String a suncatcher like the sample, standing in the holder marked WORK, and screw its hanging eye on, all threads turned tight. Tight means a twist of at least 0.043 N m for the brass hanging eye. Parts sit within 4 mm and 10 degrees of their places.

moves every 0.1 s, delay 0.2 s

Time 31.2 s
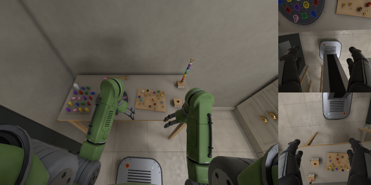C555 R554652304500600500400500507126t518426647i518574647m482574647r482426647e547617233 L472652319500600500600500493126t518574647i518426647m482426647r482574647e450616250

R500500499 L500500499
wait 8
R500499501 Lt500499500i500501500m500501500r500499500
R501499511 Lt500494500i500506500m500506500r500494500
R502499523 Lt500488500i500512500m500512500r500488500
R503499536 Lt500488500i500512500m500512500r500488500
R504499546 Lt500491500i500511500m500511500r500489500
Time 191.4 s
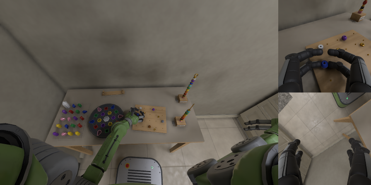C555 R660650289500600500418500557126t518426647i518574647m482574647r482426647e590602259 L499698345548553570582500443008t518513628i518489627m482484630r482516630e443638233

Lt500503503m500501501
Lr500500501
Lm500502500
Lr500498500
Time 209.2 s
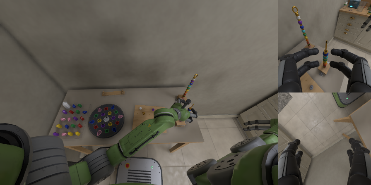C555 R660651289500600500418500557126t518426647i518574647m482574647r482426647e590602259 L567644323572553545553500415027t518522631i518478630m482479631r482521631e458626254

L471532525500507500500
L471531525501507500500
L471530524501507500500
L471530524500507500500
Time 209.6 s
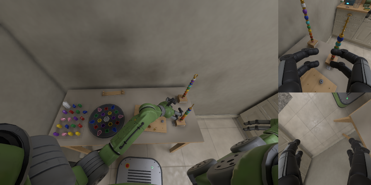C555 R660651289500600500418500557126t518426647i518574647m482574647r482426647e590602259 L554656332576553537545499410027t518522631i518478630m482479631r482521631e453630253

L471531524500507500500
L472531524500507500500
L473530524501506501500
L477529520501505501500
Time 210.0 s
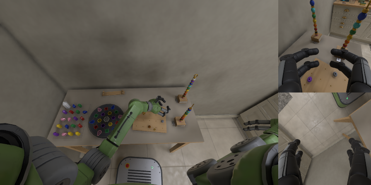C555 R660651289500600500418500557126t518426647i518574647m482574647r482426647e590602259 L541672344580553528533499406027t518522631i518478630m482479631r482521631e455634260

L482528514500504500500
L490524506500502500500
L496518501
L498510499500500501500
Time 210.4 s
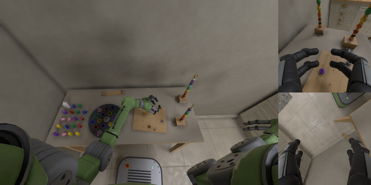C555 R660651289500600500418500557126t518426647i518574647m482574647r482426647e590602259 L532684352582552522526500403027t518522631i518478630m482479631r482521631e455636267

hold
L499499500
hold
L499500500
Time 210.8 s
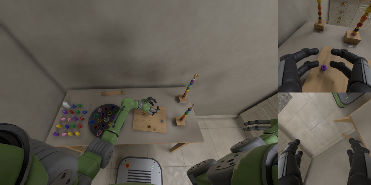C555 R660651289500600500418500557126t518426647i518574647m482574647r482426647e590602259 L532688352582553522526500403027t518522631i518478630m482479631r482521631e456636267

L499507500
L499515500
L499520500
L499518500
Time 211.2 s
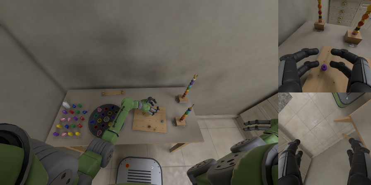C555 R660651289500600500418500557126t518426647i518574647m482574647r482426647e590602259 L532692352582553522526500403027t518522631i518478630m482479631r482521631e456637269

L499514499
L499509499
L499505499
hold
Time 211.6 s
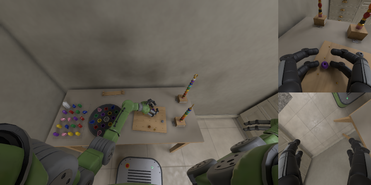C555 R660651289500600500418500557126t518426647i518574647m482574647r482426647e590602259 L532698352582553522526500403027t518522631i518478630m482479631r482521631e457638270

hold
Lt500496500i500503500m500503500r500497500
L499499499t500494500i500505500m500505500r500495500
Lm500505500r500495500
Lt500501500i500501500m500501500r500499500
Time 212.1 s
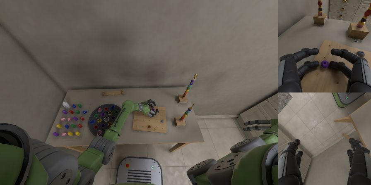C555 R660651289500600500418500557126t518426647i518574647m482574647r482426647e590602259 L532699353582553522526500403025t518520631i518479630m482480631r482520631e457638271

Lt500499499i500503499m500503498r500497498
Lt500497498i500505498m500506497r500494497
Lt500495497i500507496m500508496r500492496
hold
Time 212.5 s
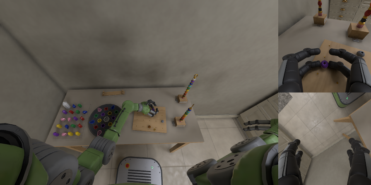C555 R660651289500600500418500557126t518426647i518574647m482574647r482426647e590602259 L532699352582553522526500403018t518517630i518483630m482483630r482517630e457638270

Lt500497499i500505498m500508497r500492497
Lt500499500i500502500m500507497r500493497
Li500500501m500506498
Lt500503503i500494504m500500502r500500501
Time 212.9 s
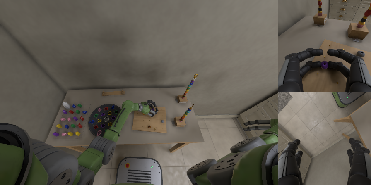C555 R660651289500600500418500557126t518426647i518574647m482574647r482426647e590602259 L532699352582553522526500403007t518512628i518490627m482485629r482516630e457638270

hold
Lt500503502r500499501
Li500498501
L499495499
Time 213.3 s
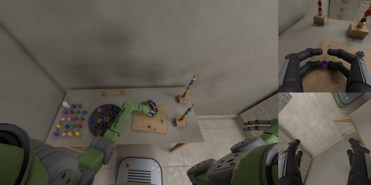C555 R660651289500600500418500557126t518426647i518574647m482574647r482426647e590602259 L532699353582553522526500403013t518515631i518485630m482483632r482517631e457638271

L499486499m500502499r500498499
L501474498
L504464495m500502498r500497499
L509457491500498500500r500497499
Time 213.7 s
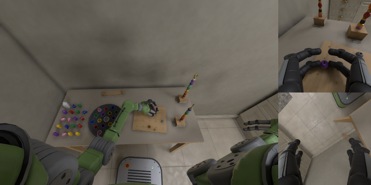C555 R660651289500600500418500557126t518426647i518574647m482574647r482426647e590602259 L532696353582553522526500403015t518515631i518485630m482483632r482517632e456638270

L516455485500496500500m500502498
L522454481500494499500r500497498
L525455480500494499500m500503499
L526456479500494499500
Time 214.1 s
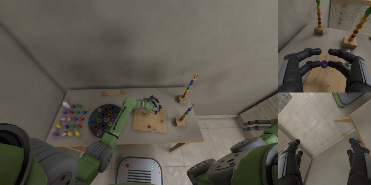C555 R660651289500600500418500557126t518426647i518574647m482574647r482426647e590602259 L537676348580554526530500405015t518516631i518485631m482483631r482516631e455634261

L525456479500494499500
L525457478500494500500m500504499
L526457478500494500500
L526457478500494499500
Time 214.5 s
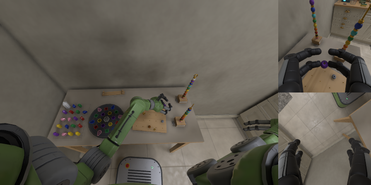C555 R660651289500600500418500557126t518426647i518574647m482574647r482426647e590602259 L549657339578553534540500408015t518516631i518484631m482483631r482516631e455629256

L525456478500494499500r500496499
L525457478500494500500r500496498
L525457479500494500500
L524464483500495499500
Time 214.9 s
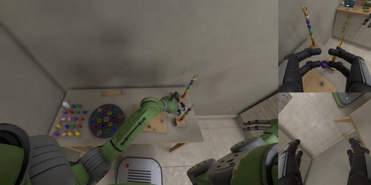C555 R660651289500600500418500557126t518426647i518574647m482574647r482426647e590602259 L559641331575553540547500412015t518516631i518484631m482484631r482516631e456625255

L523477488500496499500
L518491494m500504498
L511501499500499500500
L504506502r500496498
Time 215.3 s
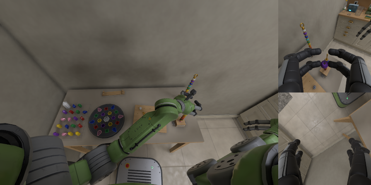C555 R660651289500600500418500557126t518426647i518574647m482574647r482426647e590602259 L570626325572553546554500416015t518516631i518484631m482484631r482516631e463620257

hold
hold
hold
Lm500505498r500495498
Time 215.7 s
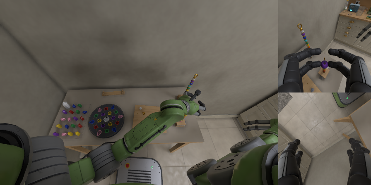C555 R660651289500600500418500557126t518426647i518574647m482574647r482426647e590602259 L573628325571553547555500416015t518516631i518484631m482484631r482516631e465620258

hold
L502499501
L508499505
L511500507
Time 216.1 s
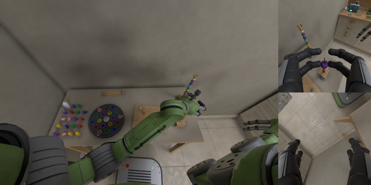C555 R660651289500600500418500557126t518426647i518574647m482574647r482426647e590602259 L573628325571553547555500416015t518516631i518484631m482484631r482516631e466620259

L509501506
L506502504
L503503502
L501503500
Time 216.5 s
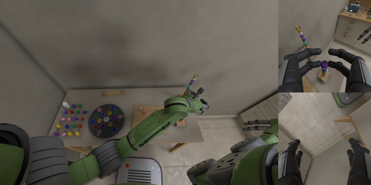C555 R660651289500600500418500557126t518426647i518574647m482574647r482426647e590602259 L577628328571553547555500416015t518516631i518484631m482484631r482516631e469619261

L499505499
L498508499
L498511499r500494498
L499514499
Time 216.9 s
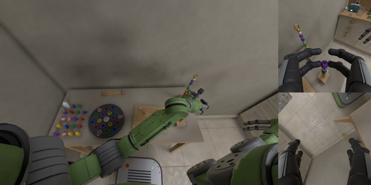C555 R660651289500600500418500557126t518426647i518574647m482574647r482426647e590602259 L578631328571553547555500416015t518516631i518484631m482484631r482516631e470620261

L499520498
L499521498
L499516499
L499509499
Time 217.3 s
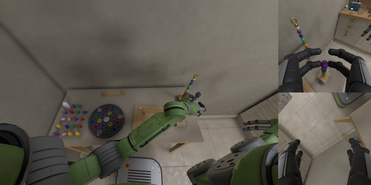C555 R660651289500600500418500557126t518426647i518574647m482574647r482426647e590602259 L578639328571553547555500416015t518516631i518484631m482484631r482516631e469623260

hold
hold
hold
Lt500505500i500495500m500500499r500500498
Lm500499499
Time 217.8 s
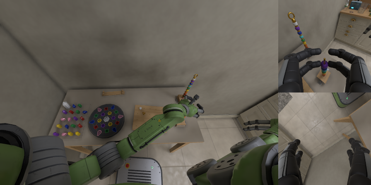C555 R660651289500600500418500557126t518426647i518574647m482574647r482426647e590602259 L578642328571553547555500416015t518516631i518484631m482484631r482516631e469623260

Lm500499499r500501498
Lm500499499r500501498
Lm500499499r500502499
Lm500498500
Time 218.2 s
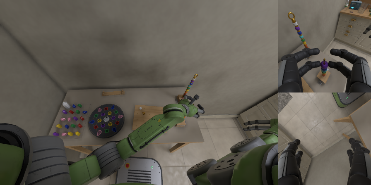C555 R660651289500600500418500557126t518426647i518574647m482574647r482426647e590602259 L578642328571553547555500416025t518520631i518480631m482482630r482517629e469623260

L494499496r500502501
L486497490m500498501r500502502
L476498485500501500500t500498500i500501500m500500501r500501502
L468502482500504500500t500496499i500505498m500504499r500497499
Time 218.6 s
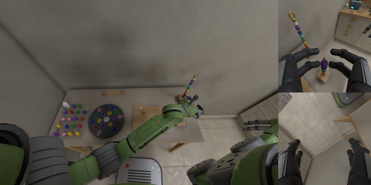C555 R660651289500600500418500557126t518426647i518574647m482574647r482426647e589602259 L576641326571553547555500416025t518521631i518480631m482481630r482519629e466624258

L464512483500507500500t500499500i500501500m500501500r500499500e469509483
L463526487500510500500t500497499i500504499m500504499r500496499
L463535491500512500500t501500500i500501500m500501500r500500501
L463538492500513500500t500498499i500504499m500504499r500497499
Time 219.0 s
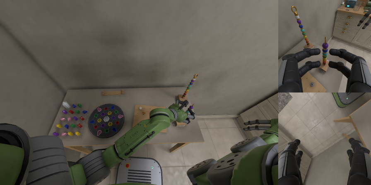C555 R660650289500600500418500557126t518426647i518574647m482574647r482426647e590602260 L562646320575553539546500411020t518518630i518482630m482483630r482518630e453626251

L463540492500514500500t500501501i500499501m500498501r500501501
L464539492500514500500m500498501
L464538491500514500500
L464538491500514500500
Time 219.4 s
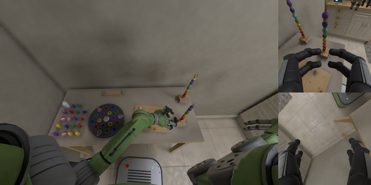C555 R660650289500600500418500557126t518426647i518574647m482574647r482426647e590602259 L546663316581553523528500404018t518518630i518483630m482483630r482517630e444630243

L467538492500513500500
L473535494500512500500
L481531495500508500500
L490525497
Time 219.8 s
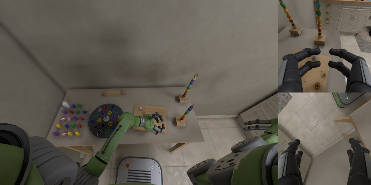C555 R660650289500600500418500557126t518426647i518574647m482574647r482426647e590602260 L532679313585553507508500400020t518518631i518482631m482482630r482518630e445634240

L496517498
hold
hold
hold
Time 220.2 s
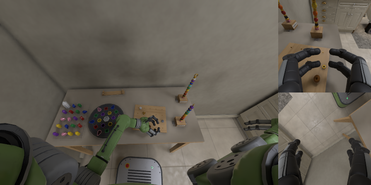C555 R660650289500600500418500557126t518426647i518574647m482574647r482426647e590602259 L530687312585553505506500400020t518518631i518482631m482482630r482518630e446636241

hold
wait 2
L499509500
L499518500500501500500
L499521499
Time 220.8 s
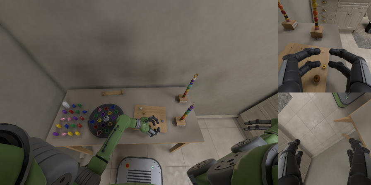C555 R660650289500600500418500557126t518426647i518574647m482574647r482426647e590602259 L530687312585553505506500400020t518518631i518482631m482482630r482518630e446636241

L499520499
L499516499
L499510499
L499504499
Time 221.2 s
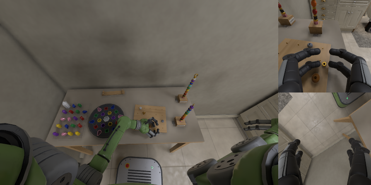C555 R660650289500600500418500557126t518426647i518574647m482574647r482426647e590602259 L530696312585553504505500400020t518518631i518482631m482482630r482518630e447638243

hold
Lt500497500i500503500m500502500r500497500
Lt500494500i500505500m500505500r500495500
Li500505500
